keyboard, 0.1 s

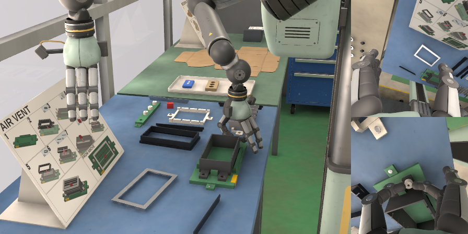R 182 651 1360, -1 100 -1, 78 0 -63, 12, tips 0 -17 128, 23 78 145, 0 12 131, -23 86 142. L -201 354 955, 0 100 -1, -6 1 100, 126, tips 0 76 145, 23 -74 147, 0 -74 147, -23 -74 147. Base. Camera 679, -1 38 92, 100 2 0

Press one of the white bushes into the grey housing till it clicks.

R> thumb 0 -3 1 middle 0 6 3
